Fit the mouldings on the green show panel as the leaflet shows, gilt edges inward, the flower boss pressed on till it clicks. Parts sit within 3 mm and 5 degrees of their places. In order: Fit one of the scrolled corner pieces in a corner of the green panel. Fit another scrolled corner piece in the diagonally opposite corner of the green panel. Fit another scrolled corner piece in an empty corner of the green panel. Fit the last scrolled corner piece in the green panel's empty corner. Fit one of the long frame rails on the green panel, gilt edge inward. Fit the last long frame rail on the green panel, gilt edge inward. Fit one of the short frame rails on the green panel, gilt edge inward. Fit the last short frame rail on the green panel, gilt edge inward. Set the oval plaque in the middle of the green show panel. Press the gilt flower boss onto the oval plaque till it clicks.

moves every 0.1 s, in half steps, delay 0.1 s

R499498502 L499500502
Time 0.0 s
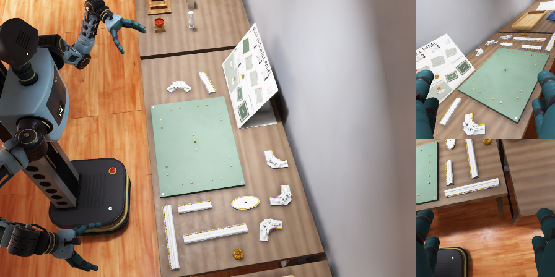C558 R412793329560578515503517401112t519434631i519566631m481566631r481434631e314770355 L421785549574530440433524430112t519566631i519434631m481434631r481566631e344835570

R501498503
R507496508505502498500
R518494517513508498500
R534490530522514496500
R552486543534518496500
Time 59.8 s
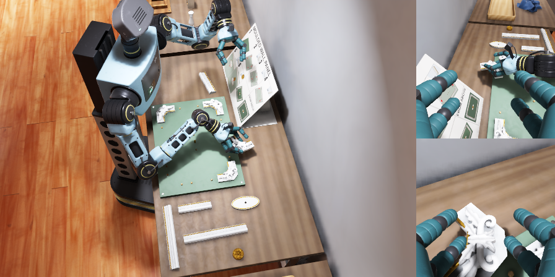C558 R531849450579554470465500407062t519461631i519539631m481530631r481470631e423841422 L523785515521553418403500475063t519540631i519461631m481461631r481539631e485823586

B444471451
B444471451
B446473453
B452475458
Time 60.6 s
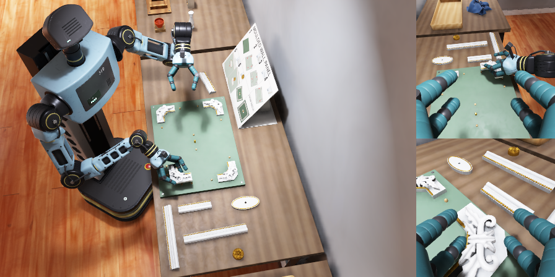C558 R467848416569554452443500418062t519461631i519539631m481530631r481470631e361841415 L476785482501553415400500499063t519540631i519461631m481461631r481539631e459823560

hold
hold
hold
hold
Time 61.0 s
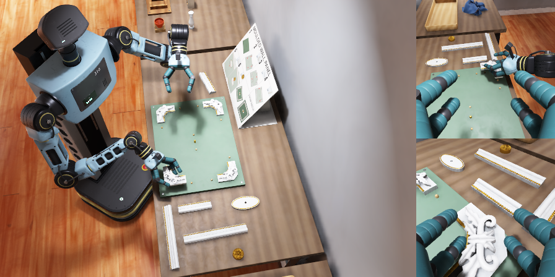C558 R466849416569554451442500418062t519461631i519539631m481530631r481470631e360841415 L475785481500553415400500500063t519540631i519461631m481461631r481539631e458823560

hold
hold
hold
hold
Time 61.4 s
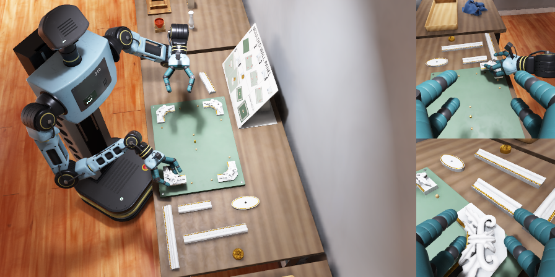C558 R466848416569554451442500418062t519461631i519539631m481530631r481470631e360841415 L474785481500553415400500500063t519540631i519461631m481461631r481539631e458823560

hold
hold
R496508500
R496520500
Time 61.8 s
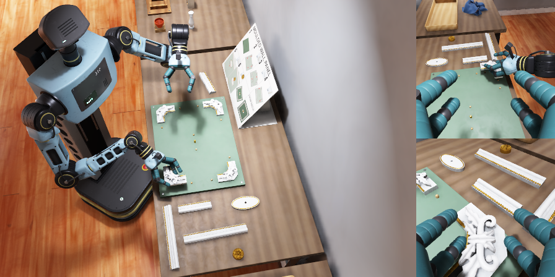C558 R466849416569554451442500418062t519461631i519539631m481530631r481470631e360841415 L475785481500553415400500500063t519540631i519461631m481461631r481539631e458823560

R496530500
R493534501
R495532502
R495526502
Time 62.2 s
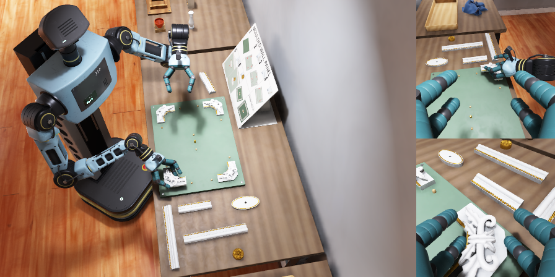C558 R465854416569554451442500418062t519461631i519539631m481530631r481470631e358842416 L475785481500553415400500500063t519540631i519461631m481461631r481539631e458823560

hold
hold
hold
R498500499
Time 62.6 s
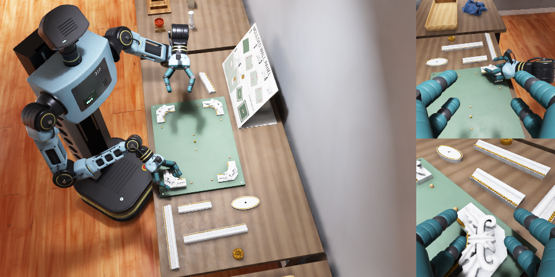C558 R465856416569554451442500418062t519461631i519539631m481530631r481470631e357842416 L475785481500553415400500500063t519540631i519461631m481461631r481539631e458823560

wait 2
R496502500
R496504500
R495510502
R497512501
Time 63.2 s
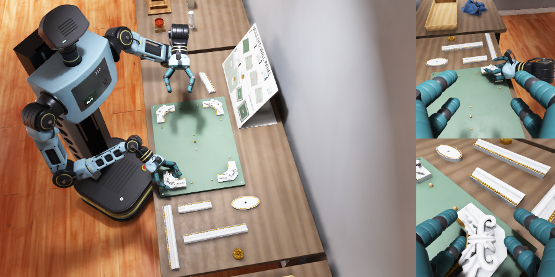C558 R465857416569554451442500418062t519461631i519539631m481530631r481470631e356842416 L475785481500553415400500500063t519540631i519461631m481461631r481539631e458823560

R497514501
R497514501
R497512501
R498510499
